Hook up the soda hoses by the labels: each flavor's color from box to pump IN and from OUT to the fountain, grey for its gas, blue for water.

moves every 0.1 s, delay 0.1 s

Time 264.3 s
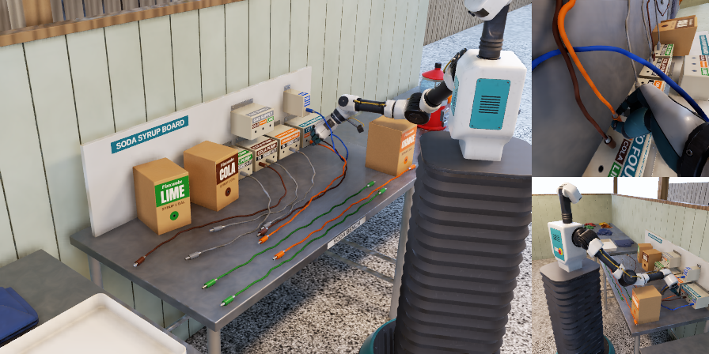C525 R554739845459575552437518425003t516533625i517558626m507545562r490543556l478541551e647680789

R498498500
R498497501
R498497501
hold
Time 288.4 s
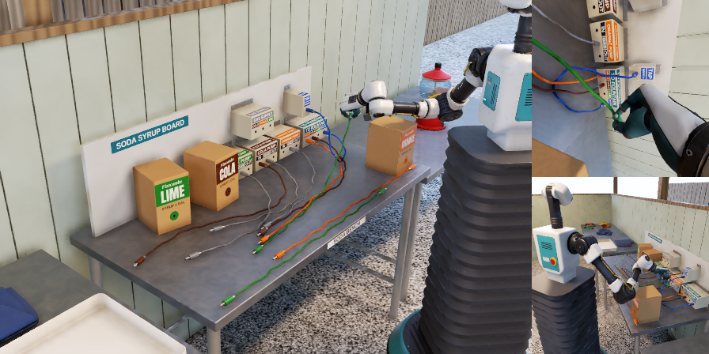C525 R590704835518573566403501526003t514534625i516559626m507545563r490543556l478542551e681684808

B484478502
B487482501
B489485501
B492490501
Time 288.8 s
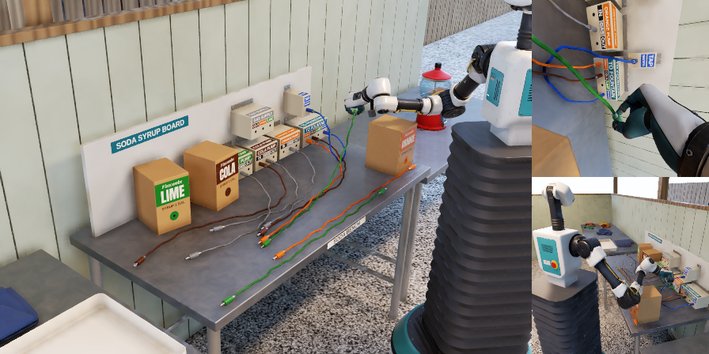C525 R595704844518573566403501526003t514534625i516559626m507545563r490543556l478542551e686684817

B496494501
hold
hold
hold
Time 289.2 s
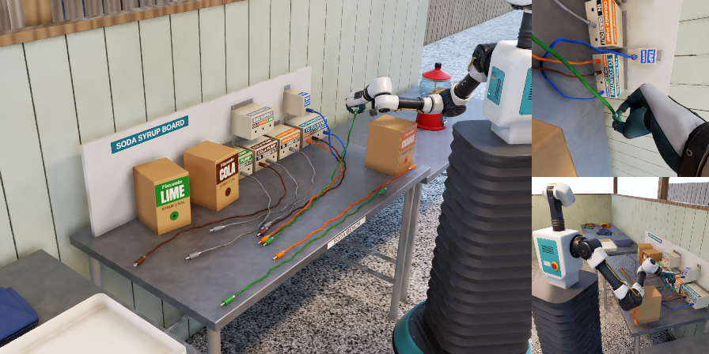C525 R595704845518573566403501526003t514534625i516559626m507545563r490543556l478542551e687684818

hold
hold
hold
hold
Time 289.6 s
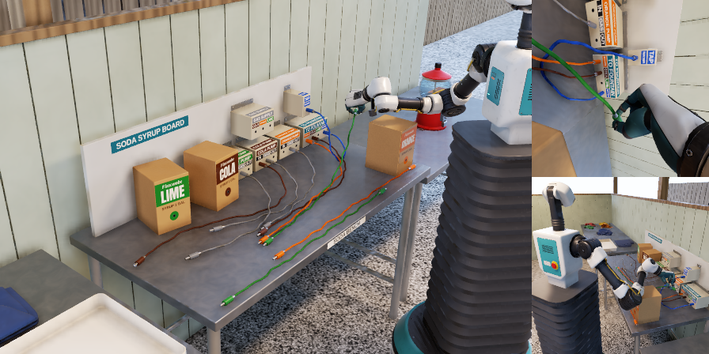C525 R595704845518573566403501526003t514534625i516559626m507545563r490543556l478542551e687683819

hold
hold
R493500504500492499500
R487502510500484499500
R485503513500481498500t503517494i503483494
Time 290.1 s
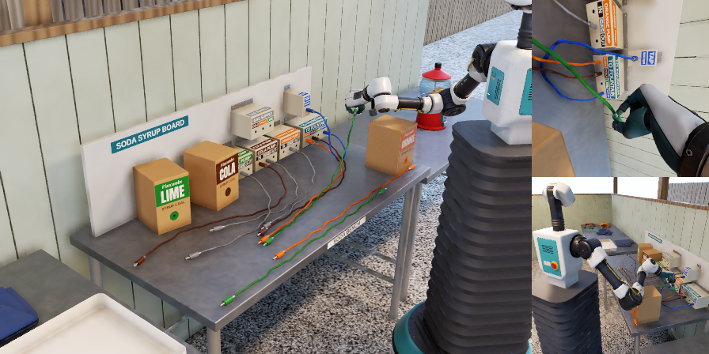C525 R593705846514573567402502518003t514534625i516559626m507545563r490543556l478542551e688679824

R485503513500480498500t503520493i504480492
R484503512500480499500t503523491i504477490
R484503512500480499500t503525490i504474489
R484503512500481499500t504528488i502472486
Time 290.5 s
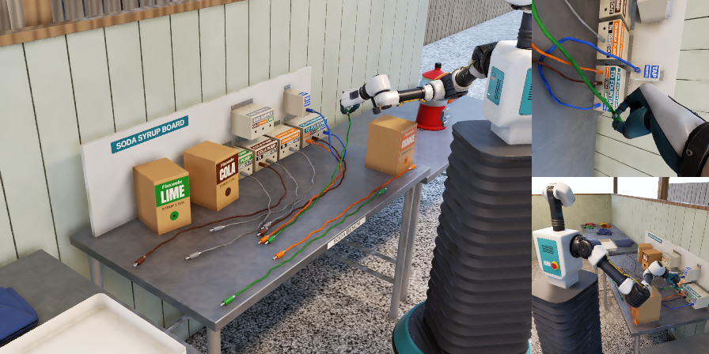C525 R586707853496573569401504489002t513535624i520558626m507545563r490543556l478542551e691665834

R484502512500481499500t507529487i502469484
R484503512500480498500t509529487
R485505513500480498500t510529487
R485507512500481499500i505470485
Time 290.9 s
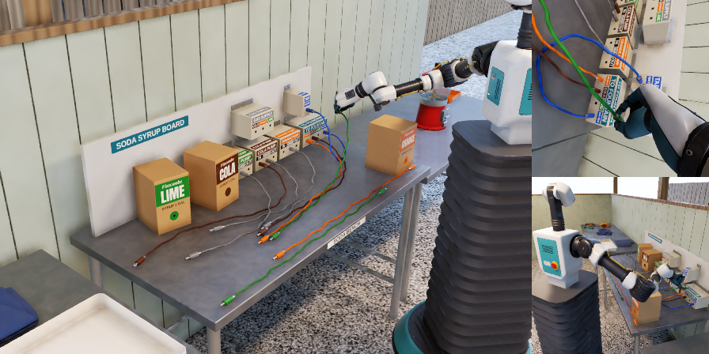C525 R578709858478573565408507462001t511535624i517559626m507545563r490543556l478542551e689659837

R486510510500481499500
R489514505501480498500t509526489i505473487
R492517501501480498500t508528488i505471486
R496520497500481498500t507530487i506470485
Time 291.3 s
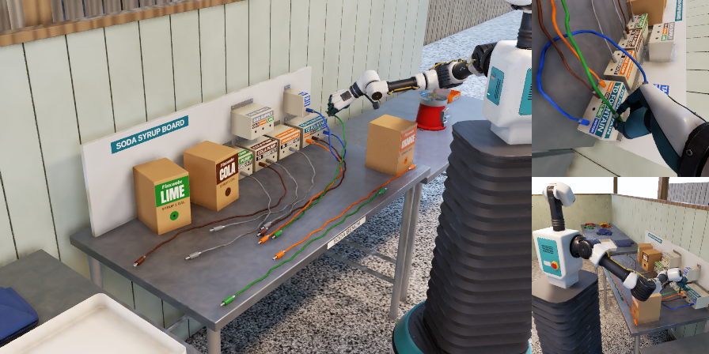C525 R572715862463573557423509437002t515535624i516559626m507545563r490543556l478542551e684662834

R499523494500483499500t504528488i506472487
R499531494500490500500t503530486i506470485
R499538496500496500500t502527489i505473488
R499535497t501519493i503481492m500501499
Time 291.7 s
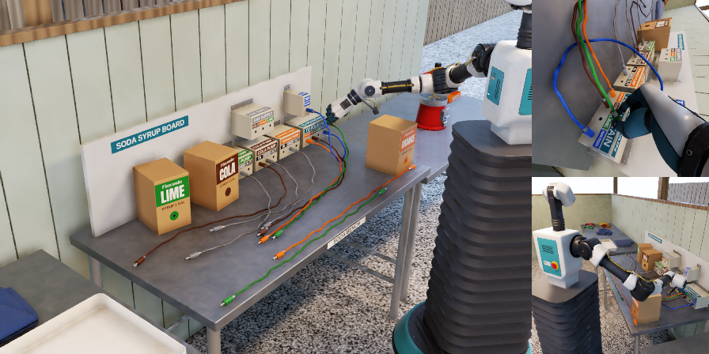C525 R570727861453574549436510424002t516534624i516559626m507545563r490543556l478542551e679670829

R499526498t501515495i503485494
R499518499
R500512499
R500505499t501515495m500499500
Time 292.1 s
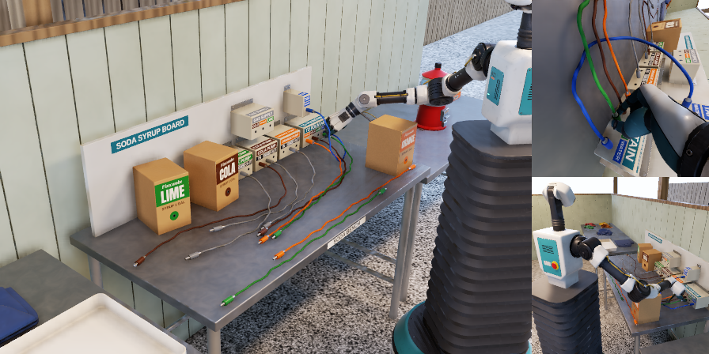C525 R569738860453574548437510423003t516534624i517559626m507546562r490543556l478542551e675675823

hold
R501498499501500499500
hold
R501497499500500500500
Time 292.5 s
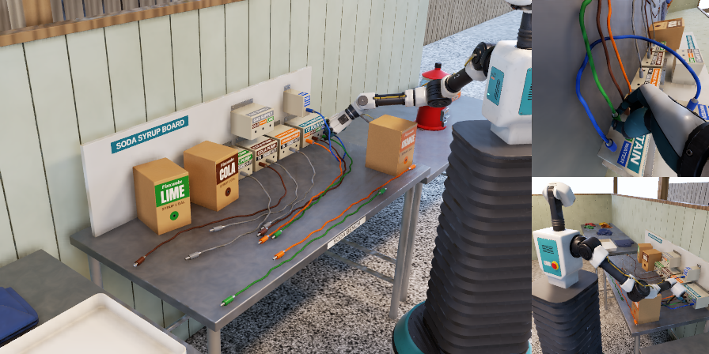C525 R569740860453574549437511423003t516534624i517559626m507545562r490543556l478542551e674676823

R501497499
hold
hold
hold
R502497498
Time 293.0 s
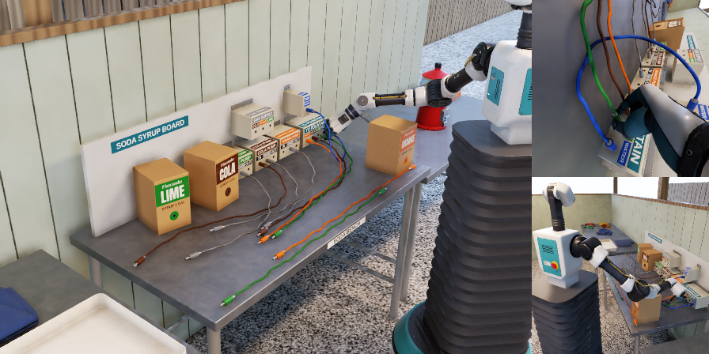C525 R569740861453574549437510423003t516534624i517559626m507545562r490543556l478542551e674676823

Rt500515495
hold
hold
hold
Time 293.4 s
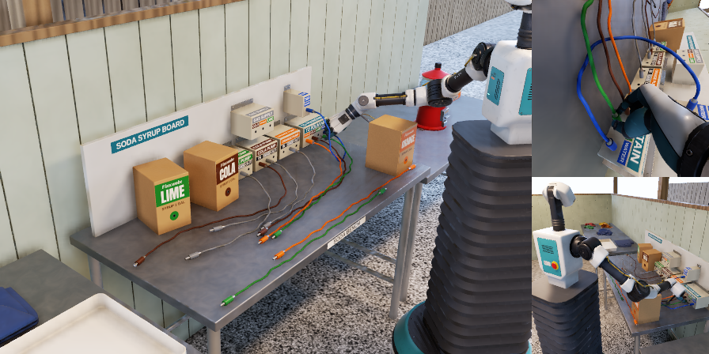C525 R570739861453574549437510423003t515534624i517559626m507545562r490543556l478542551e675676823

R497497501498499497500
R495497503495498494500
R495497502t501516495i502482494
R496498500t501514495i501484494
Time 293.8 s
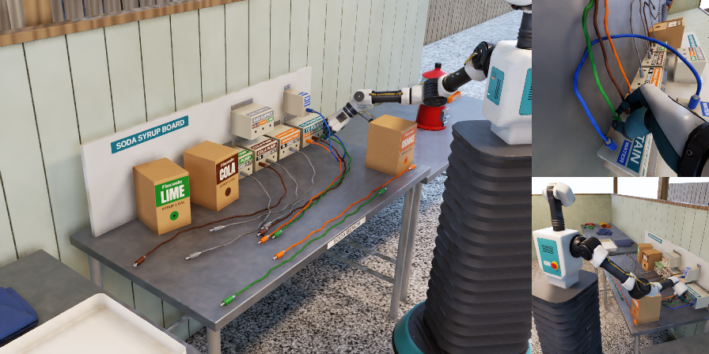C525 R568739862456578544439510422003t515534624i517559626m507545562r490543556l478542551e669674822

R498498500
R499498501t501515495
R499498501
R499497500
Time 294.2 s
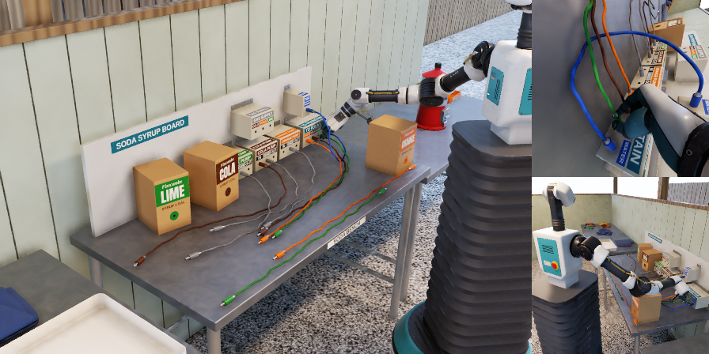C525 R567739862456578544439510422003t515534624i516559626m507545562r490543556l478542551e667674821

R499497500
R499498500
hold
Rt501519494i503482494
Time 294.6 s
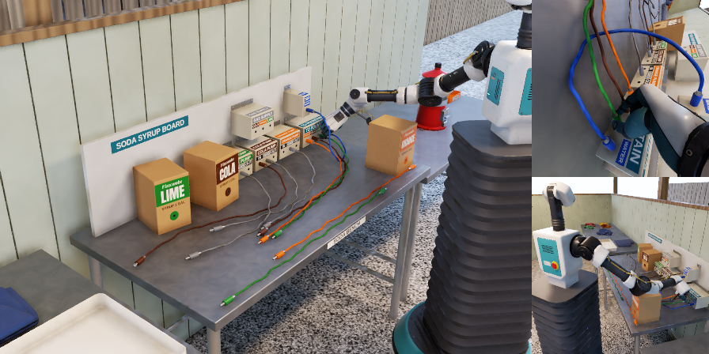C525 R566739863457578544439510422003t515533624i516559626m507545562r490543556l478542551e665674821

Rt501522492i504479492
Rt501524491i504476490
Rt501526489i504472487
Rt501523491i502475489
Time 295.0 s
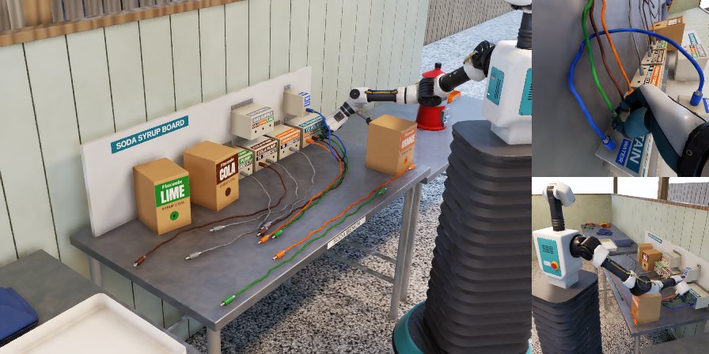C525 R566739863457578545438510422002t516534624i519559626m507545562r490543556l478542551e665674821

Rt502527489i502472487
R499497500t502530487i504469485
R498497503500499499500
R497497504500498499500
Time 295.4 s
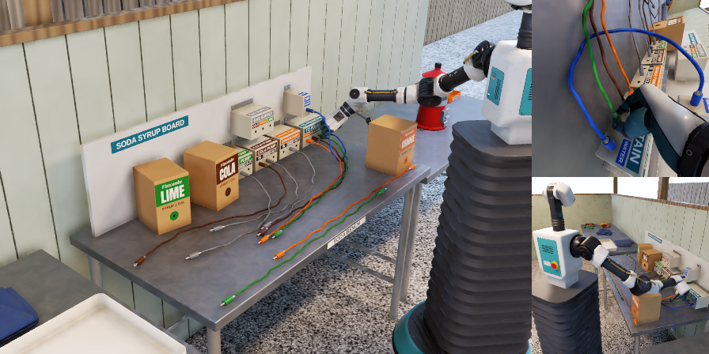C525 R566739863457579544439510421002t515535624i516559626m507545562r490543556l478542551e663673820

R496497504500498500500
R496497503500498500500
R496496502
R496496502501499501500
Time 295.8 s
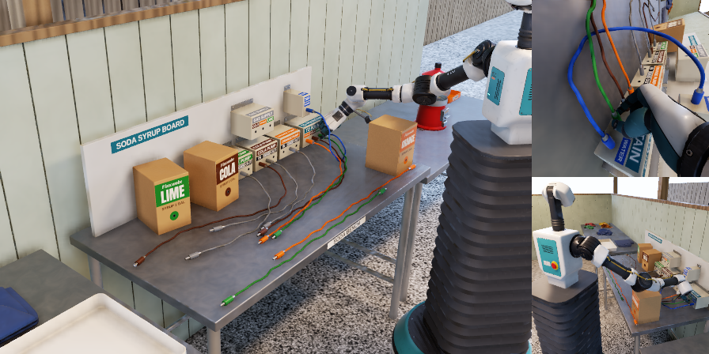C525 R565739864456579542441510420002t516535624i516559626m507545562r490543556l478542551e658671819

hold
hold
R500498500
R502499498
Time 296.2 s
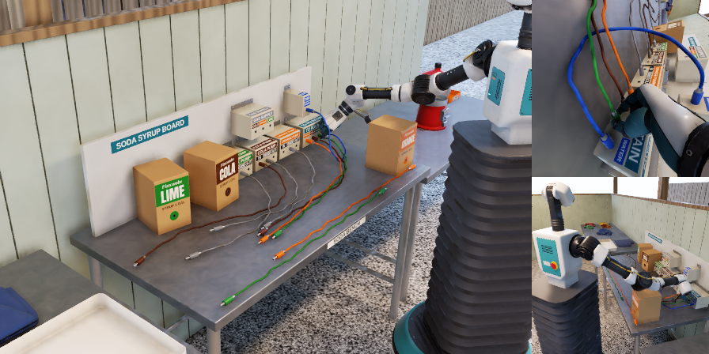C525 R565739864455579542442510419002t517535624i516559626m507545562r490543556l478542551e658671819

R502500498
R501499498500500500500
hold
hold
Rt500515495i503483494
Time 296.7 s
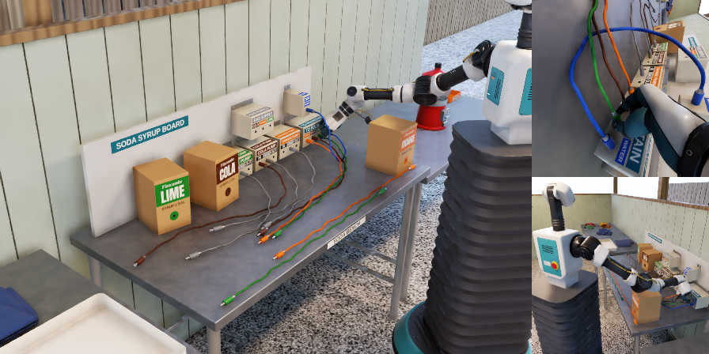C525 R565740864455579543442510419003t516534624i517559626m507545562r490543556l478542551e660672819

Rt500501500i500499500
Rt500498500i500502500
Rt500496500i499504500
Rt500495500i499506499m500500502r500499502l500499501
Rt500495500m500499507r500497503l501497503
Rt499498500i499502499m500499505r500499505l500499504
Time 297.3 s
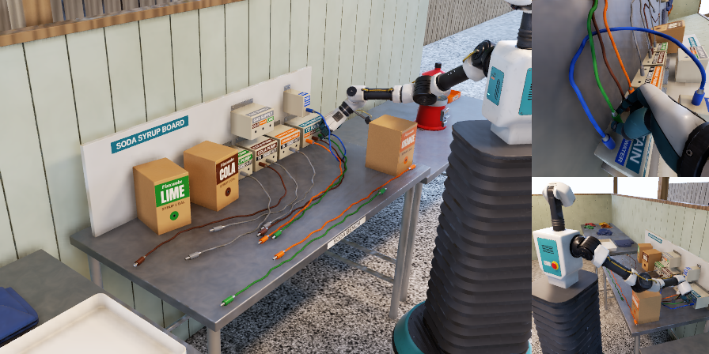C525 R565740864455579542442510419009t516530625i516563626m507545562r490543556l478542551e660672819

Rt499500500m500499508r500499503l500499503
R504497497500501500500t500501500i500498500r500501505l501499506
R507498495500503500500t500501500m499500505r500499505
R510498493501504500500r500499505
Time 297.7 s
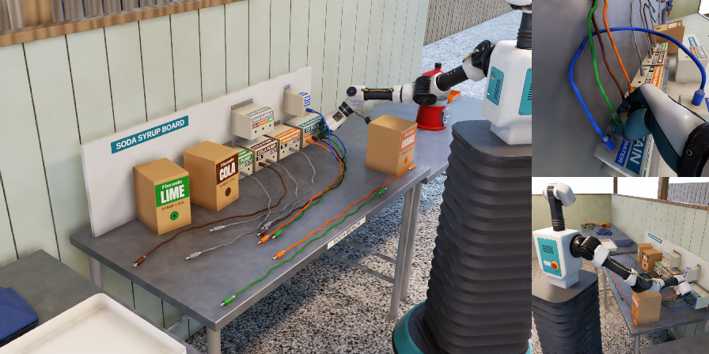C525 R565740864456579543441510420011t515528625i515565625m507543571r490541561l478540555e661672820

R511498491501504500500m500500502
R508497492500503501500
hold
R501498498
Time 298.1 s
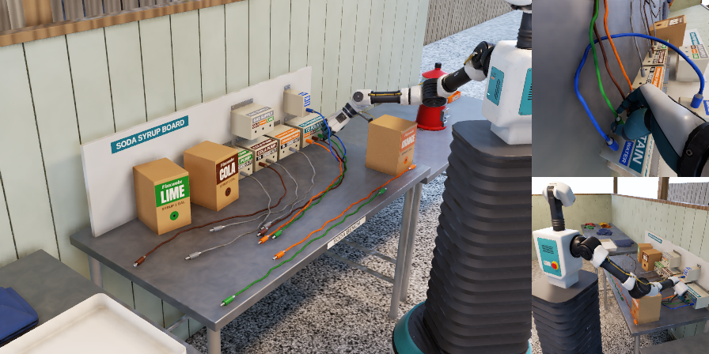C525 R569740861458578545437510423010t515529625i515564626m507543574r490540566l479539559e670675822

hold
hold
Rt500506500i500494500
R500498498
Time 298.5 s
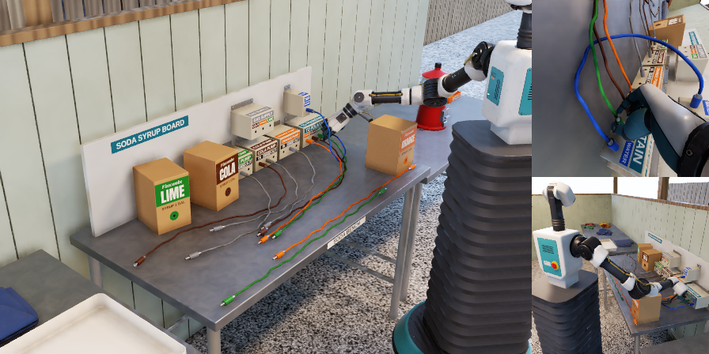C525 R569740861458578545437510423010t515529625i515564626m507543574r490540566l479539559e670675822

Rt500506500i501494500
Rt500506500i501494500
Rt500505500i501494500
Rt500502500i501493500
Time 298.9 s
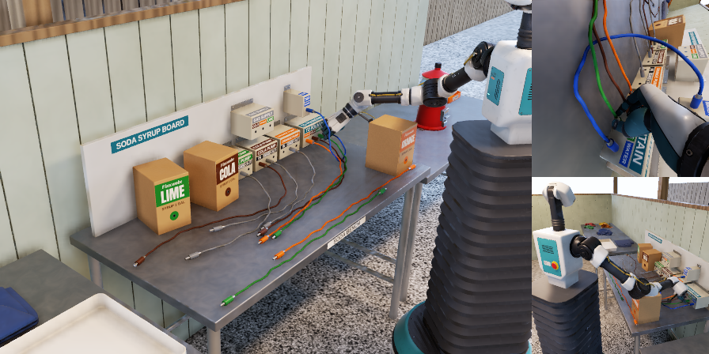C525 R569740861458578545437510423000t515536625i516557626m507543574r490540566l479539559e670675822

Rt500507498i501492498
R501497499t501514496i502486495m500500497r500500497l500501498
R501496499t502520493i503482493l500500497
R500496501m500500497r500500497l501500497
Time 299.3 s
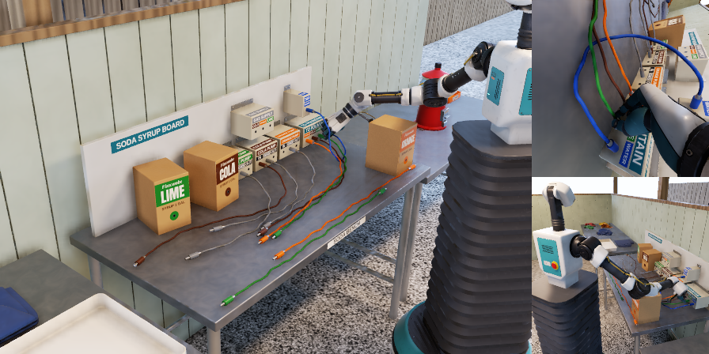C525 R569740861458578545437510423000t515535626i517553626m507543574r490540565l479539559e670675822

R498496502t501521493m500500497r500500497l501500498
R497497501t500522493i500483493m500500497r500500497l501501498
R497497502m500500497r500500497l500500498
Rm500500497r500500497l500500498
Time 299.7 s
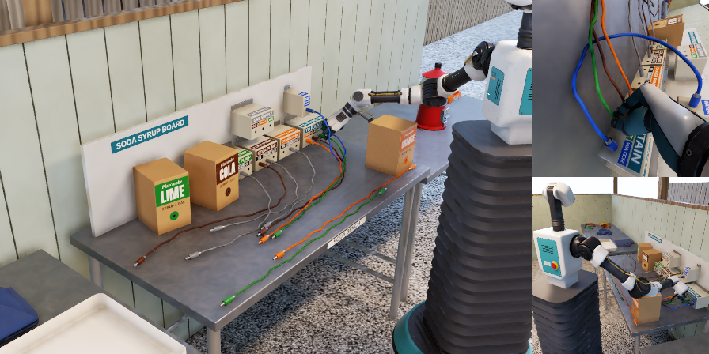C525 R568739861458579545437510423000t517535626i519552626m507543569r490540561l479540555e669675822

hold
Rt500522493m500500497r500501497l500501498
R496497502
hold
Rm500501498r499501499l500501499
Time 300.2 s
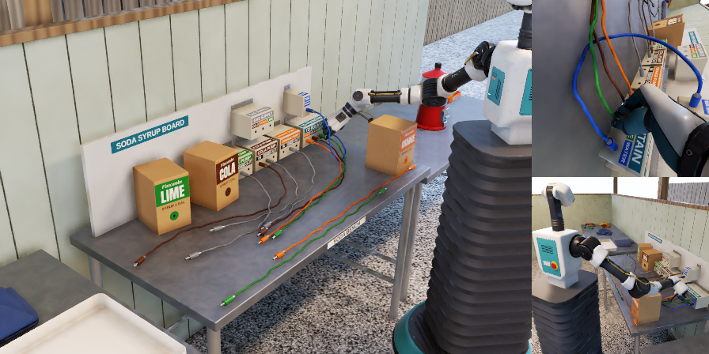C525 R569739861458579545437510423000t517535626i518552626m507543565r491541557l479540552e668675821

hold
R494495502
R492494503m500501499r500502499l500501499
R491494504
R491495506
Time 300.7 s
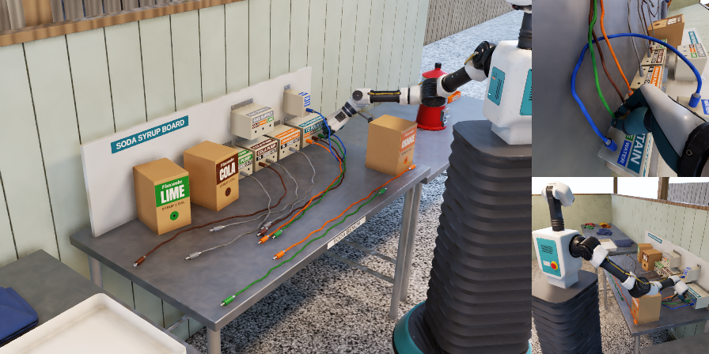C525 R568739861458579544437510423000t517535626i518552626m507545563r490542556l478542551e667674821

R489495507
R491496506
R490495508502500501500
R490496508
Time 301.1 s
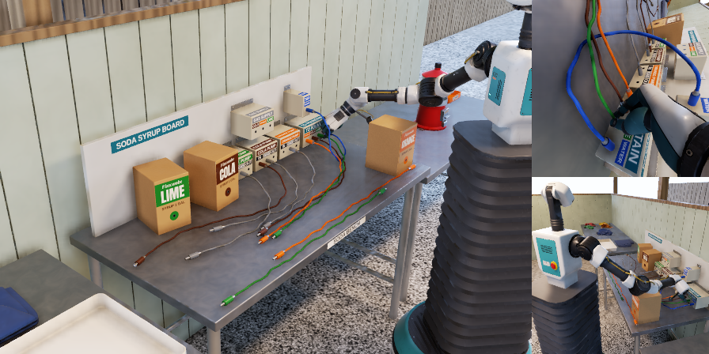C525 R566738862458579544437510423000t520535626i518552626m507545563r490543556l478542551e663673820

hold
Rt495516496i500494498m500500501r500500501l500499501
Rm500499503r500499502l501499502
Rm500499504r500499503l501499503
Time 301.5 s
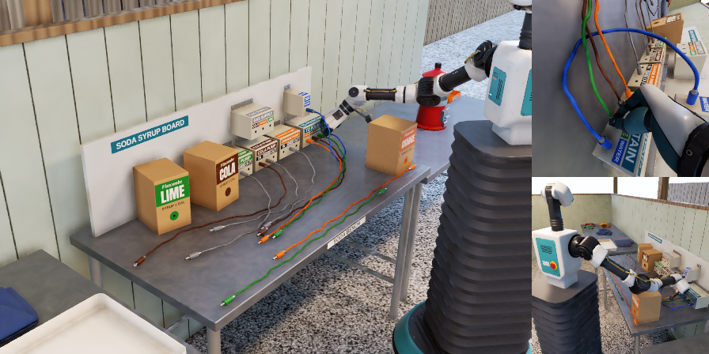C525 R566737863459579545437510423000t521535626i518548625m507545563r490543556l478541551e662673820

R493500506
R494500505m500500502r500500502
R498499501t494510497i499498499m500500503r500500502l500500502
R502498497t494500498i498508501m500499505r500500503
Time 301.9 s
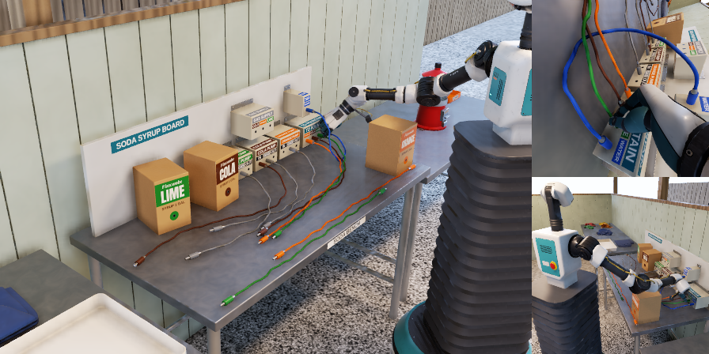C525 R566737863459579545437510423000t521536627i518549625m507544567r490542559l479541554e663673820

R502498497t494493498i497515501m500500506r500498506l501498504
R502497497t496492498i498517500m500500505r500498504
R502493496t497491498i498517498r500498503l500498503
R504488494t499496500i499508499r500500502l500500502
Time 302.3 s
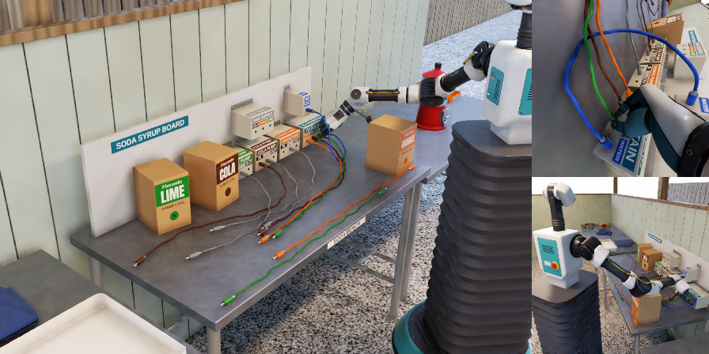C525 R566737862458579545437511423008t515530624i515562625m507544573r490540565l479539558e668674822

R508483493t500499500i500501500
R511477490501500500500i500498501
R509467485506496497500t500501500
R506457479511493494500t500501500
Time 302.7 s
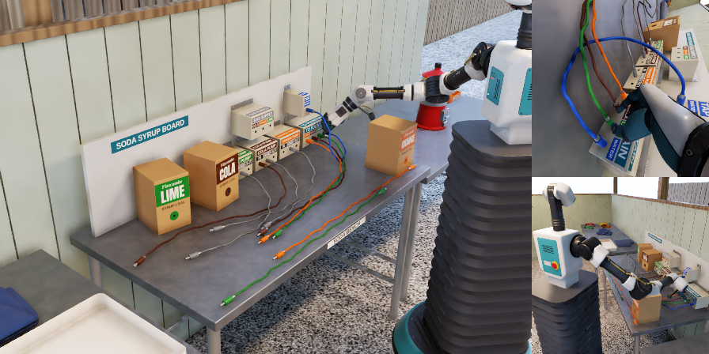C525 R570730859458578547437512423012t515528624i515566625m507544574r490540566l479539559e677670828

R507458470514491492500
R510465462514491491500
R512474455514491491500
R513480452514491492500
